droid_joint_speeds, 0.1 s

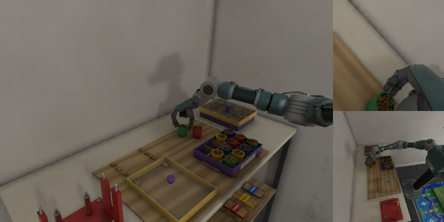R joints 61 37 -53 65 58 -59 5, 728 -241 909, 0 0 -100, 97 26 0, 45, tips 15 17 124, 23 76 125, 7 77 125, -10 40 66, -21 39 59. Torso joints 708. Base. Camera 138 457 1412, 64 -64 -43, -70 -71 2

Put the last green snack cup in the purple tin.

[0.00, 0.00, 0.00, 0.00, 0.00, 0.00, 0.00, 0.61, 0.000, 0.000, 0.000, 0.000, -0.017, 0.000, 0.000, -0.017, 0.000, 0.000, 0.000, 0.000, 0.000, 0.000, 0.000, 0.000, 0.000, 0.000, 0.00]
